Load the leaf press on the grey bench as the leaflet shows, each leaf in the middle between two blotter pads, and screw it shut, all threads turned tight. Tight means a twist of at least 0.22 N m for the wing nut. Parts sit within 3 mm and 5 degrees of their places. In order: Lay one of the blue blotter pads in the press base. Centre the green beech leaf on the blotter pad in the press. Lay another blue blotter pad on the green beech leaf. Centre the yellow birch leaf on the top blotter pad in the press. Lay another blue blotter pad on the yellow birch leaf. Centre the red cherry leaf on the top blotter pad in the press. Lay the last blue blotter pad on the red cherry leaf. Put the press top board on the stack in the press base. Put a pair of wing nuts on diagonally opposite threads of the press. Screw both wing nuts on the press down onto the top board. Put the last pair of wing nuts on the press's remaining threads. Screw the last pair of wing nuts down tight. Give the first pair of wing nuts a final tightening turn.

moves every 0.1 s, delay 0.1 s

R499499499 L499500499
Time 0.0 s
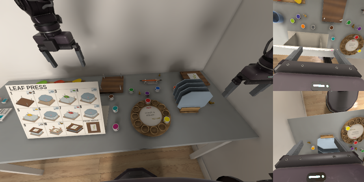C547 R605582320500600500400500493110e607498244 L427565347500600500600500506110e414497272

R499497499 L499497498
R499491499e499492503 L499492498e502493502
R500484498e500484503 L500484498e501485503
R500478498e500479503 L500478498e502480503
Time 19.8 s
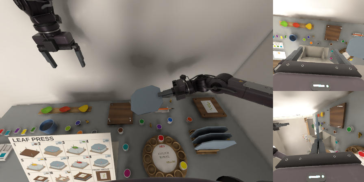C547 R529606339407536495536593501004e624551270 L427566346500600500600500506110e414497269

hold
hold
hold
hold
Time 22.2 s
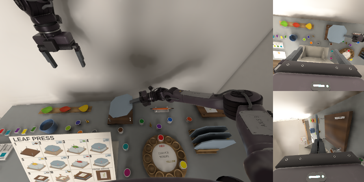C547 R489644355407536495536593502004e591574301 L427565346500600500600500506110e414497271

hold
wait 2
R500505498
R499513498
R497521498
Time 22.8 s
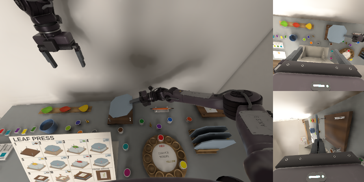C547 R489645355407536495536593502004e590574301 L427566346500600500600500506110e414497271

R496524498
R495521497
R496515498
R497509499
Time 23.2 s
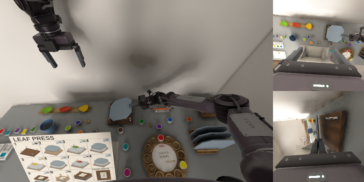C547 R487655354407536495536593501004e585580301 L427566346500600500600500506110e414497271

R497504498500500500540
R499501499
hold
hold
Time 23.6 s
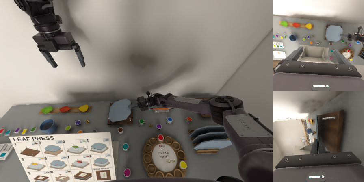C547 R486658354407536495536593501005e583582301 L427566346500600500600500506110e414497271

hold
hold
hold
R501502499501500498500
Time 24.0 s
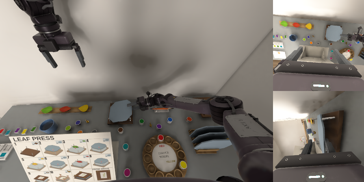C547 R486658354407536495536593501044e583582301 L427566346500600500600500506110e414497271

R501506499501500495500
R501510499500499491500
R502513499500500489500
R505513499501500488500
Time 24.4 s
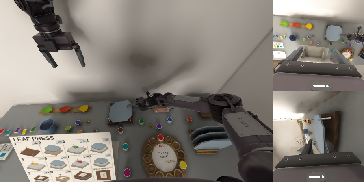C547 R486661354411545495545589502044e582581302 L427566346500600500600500506110e414497271

R507511499501500487500
R510508499501500489500
R511506499500500492500e496490504
R510503499500500496500e497494503
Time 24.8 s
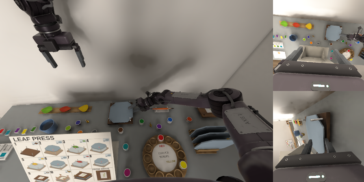C547 R489666354419558495558581503044e581576304 L427566346500600500600500506110e414497271

R507501499
R504501499500500499500
hold
hold
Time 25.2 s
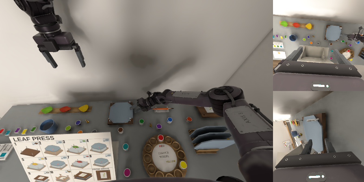C547 R492667355421562496562579503044e581574305 L427566346500600500600500506110e414497271

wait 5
R499499498
R498499498
R496499498
R494499499
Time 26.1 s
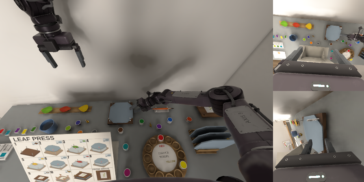C547 R492667354422562495562579503044e580574305 L427566346500600500600500506110e414497271

R494499499
R496499498
R498499498
hold
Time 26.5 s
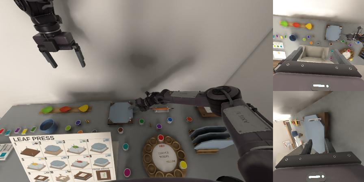C547 R489667354422562495562579503044e579574305 L427566346500600500600500506110e414497271

R503497499
R506493500500500499500
R510486500
R512477499501500498500
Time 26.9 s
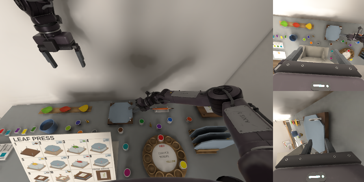C547 R490666354422562495562578503044e580573305 L427566346500600500600500506110e414497271

R513467499
R510458499500500499500
R507455499
R503456499
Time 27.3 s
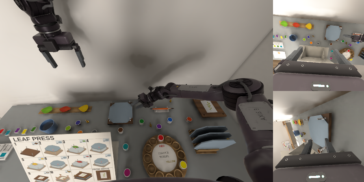C547 R495653354423564496564577503044e588563304 L427566346500600500600500506110e414497271

R501466499
R500478499
R500489499
hold
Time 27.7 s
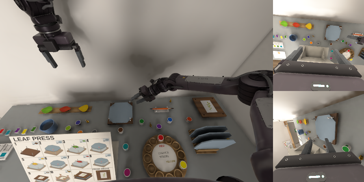C547 R496638355424564496564577503044e593555303 L427566346500600500600500506110e414497271

hold
hold
hold
B499501496
B496505485
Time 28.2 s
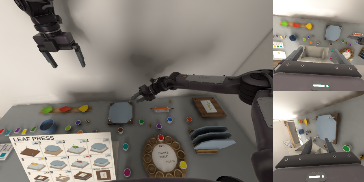C547 R496637355423564496564577503044e593555303 L427566346500600500600500506110e414497271

B492511469
B489517454
B487521443
B485524436
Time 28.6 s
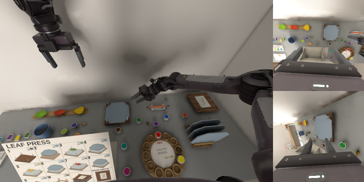C547 R496637354423564496564577503044e593555302 L427566346500600500600500506110e413497270

R499499499 B484524433
B484524433
B486522439
B488518449
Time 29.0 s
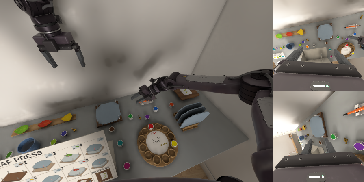C547 R496637355423564496564577503044e593555303 L427566346500600500600500506110e414497271

B491513462
B495508477
hold
hold
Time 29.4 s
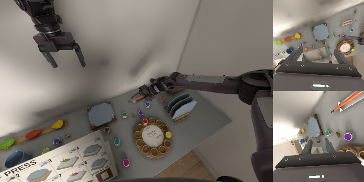C547 R496637355423564496564577503044e593555303 L427566347500600500600500506110e414497272

hold
hold
hold
hold
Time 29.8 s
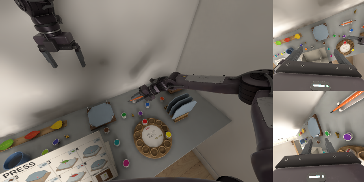C547 R496637354423564496564577503044e593555302 L427566346500600500600500506110e414497270

hold
hold
hold
hold
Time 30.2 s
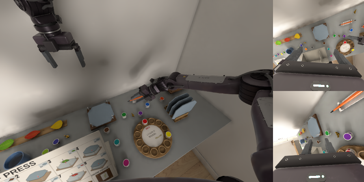C547 R496637355423564496564577503044e593555303 L427566346500600500600500506110e414497271

R509497501497503497500
R519494503494506493482
R533489508490511488500
R546486511486517483500
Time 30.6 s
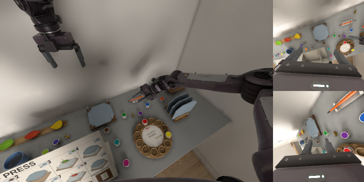C547 R500636355427568496568573497044e594553302 L427566346500600500600500506110e414497271

R556483513485521480500
R561483514485523479500
R562482515486525478500e490472501
R562481515487526478500
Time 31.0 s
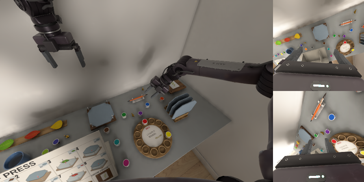C547 R523630362447585499578548461044e597542300 L427566346500600500600500506110e414497271

R563480515490527478500
R562480514492528478500e483486506
R559481513494527479500e481491508
R552482512496524481500
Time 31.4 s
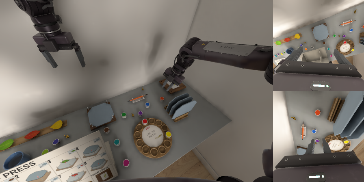C547 R550621369477597500565515425026e593532300 L427566346500600500600500507110e414497271

R539486508498518485500
R525491505500512490500
R512496502500506495500
R504498499
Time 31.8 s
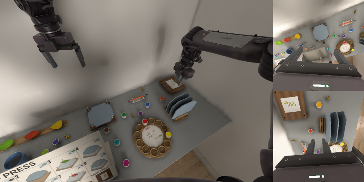C547 R568616373498600500543501410026e588530301 L427566346500600500600500506110e414497271

hold
hold
hold
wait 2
R502506492
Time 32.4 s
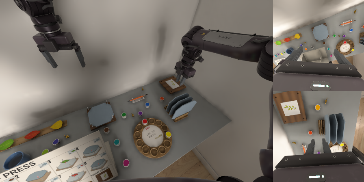C547 R569615373500600500541500409026e587530302 L427566346500600500600500506110e414497271

R506514485
R510523477
R513530472
R511532476
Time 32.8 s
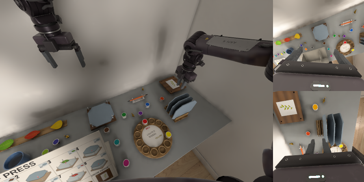C547 R571621368500600500541500409026e594531299 L427566346500600500600500506110e414497271

R506528485
R501520493500499500500
R499512497
R499504499
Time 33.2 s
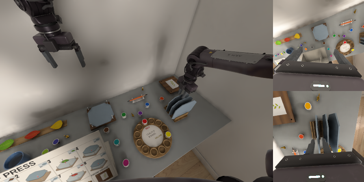C547 R574634361499600500542500409026e600537296 L427566346500600500600500506110e414497271

hold
hold
R500499498501500500474
hold
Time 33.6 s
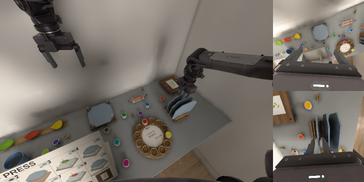C547 R574635361500600500542500409026e600537296 L427566346500600500600500506110e414497271

R500499499
hold
hold
hold
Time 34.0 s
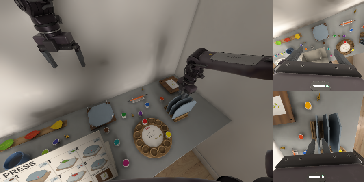C547 R574635361499600500542501409016e600537296 L427566346500600500600500506110e414497271

hold
hold
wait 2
R499493499
R499485499
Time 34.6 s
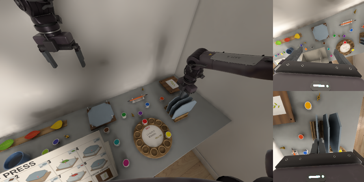C547 R574635361500600500542501409004e600537296 L427566346500600500600500506110e414497271

R499474498
R497465498
R488461498
R477462498
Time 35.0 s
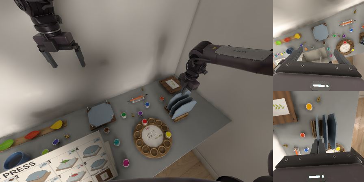C547 R574625361499600501542501409004e601533294 L427566346500600500600500506110e414497271

R463467498499500500500e478483509
R452471498e470479511
R449474498e468481511
R453477497e468481509
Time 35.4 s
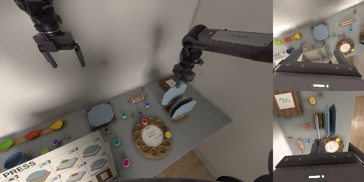C547 R559610361499600500542500409004e594525296 L427565346500600500600500506110e414497271

R465483497e474486506
R478489497
R490495498
R498498499
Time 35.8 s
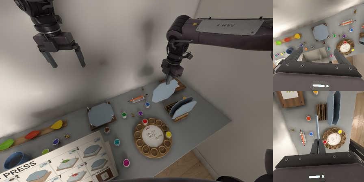C547 R543603360500600500542500409004e585519298 L427566346500600500600500506110e414497271

hold
hold
hold
hold
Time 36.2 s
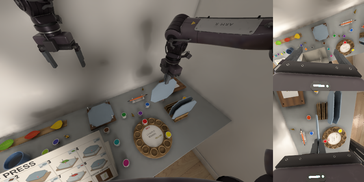C547 R542603360499600500542500409004e584519298 L427566346500600500600500506110e414497271

B500503500
B498514500
B496528500
B494540500
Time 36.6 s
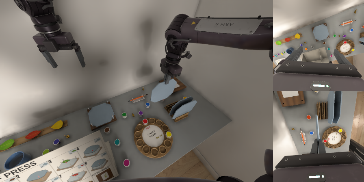C547 R542603360499600500542500409004e582519298 L427565346500600500600501507110e412497270

B493548500
B493551500
B494547500
B495538500
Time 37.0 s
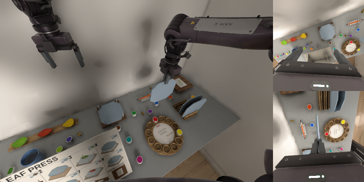C547 R541602360499600500542500409004e580519298 L426566346500600500600500507110e410497270

B496525499
B498511499
hold
hold
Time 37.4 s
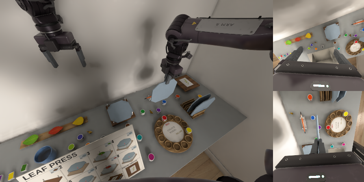C547 R544602361500600500542500409004e587519299 L428566346500600500600500506110e417497271

hold
hold
hold
hold
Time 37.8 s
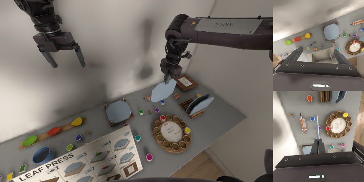C547 R542603360499600500542500409004e582519298 L427565346500600500600500506110e413497271

hold
hold
hold
L496505496e499501500
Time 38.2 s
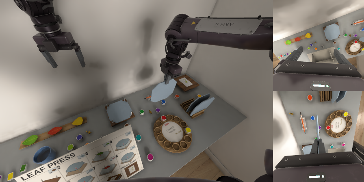C547 R542603360499600500542500409004e584519299 L427566346500600500600500506110e414497271

L487513492500500500465e493501495
L476522488e482506492
L468531484e472512492
L463537482e465519491
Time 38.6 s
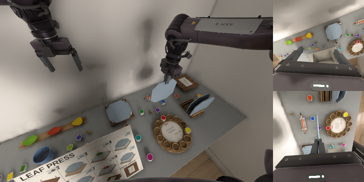C547 R542603360499600500542500409004e583519298 L421571344500600500600500506110e409498268

L460540480e463526491
L459541480500502500500e464530490
L460541480500506500500e467532489
L460541480500511501500e470533489
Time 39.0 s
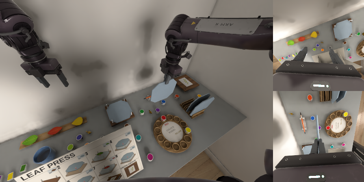C547 R543603360499600500542500409004e584519299 L405589336501600500600499505075e393509262

L460541479500515501500e473534488
L460540480500518500500e477533487
L460540480500521500500e481532487
L460540480500522501500e484531487
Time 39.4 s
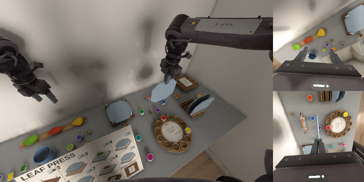C547 R543603360499600500542500409004e584519299 L387608327501600500599499484075e380524254

L461541480501522501500e487530488
L461540481501522500500e489532489
L460540480500521500500e491533490
L460540480500521501500e494528493
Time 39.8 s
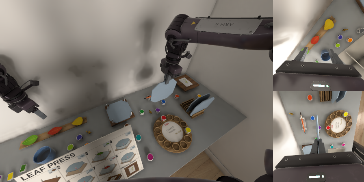C547 R543602360499600500542500409004e584519299 L369626319501600500588499452075e373538247

L461540480500522501500e496522495
L461540480500522501500e498519501
L461540481501522501500e500516505
L464537482501520500500e502515509
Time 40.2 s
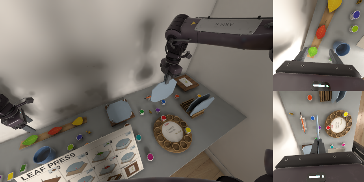C547 R543603361499600500542500409004e584519299 L353642312500600499571499429075e371549244

L468533484500518500500e504514514
L477524488500514501500
L486514492501509501500
L494506495
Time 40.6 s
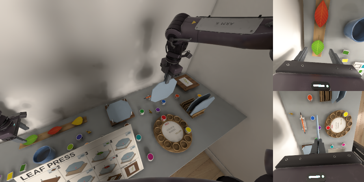C547 R543602361499600500542500409004e585518299 L337659304500600500546499411075e372554247

hold
hold
L501498499500500500500
hold
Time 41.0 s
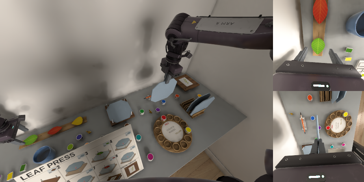C547 R543602361499600500542500409004e584518299 L334661303500600500543500410075e372555248

hold
hold
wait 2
L502498498
L502497498
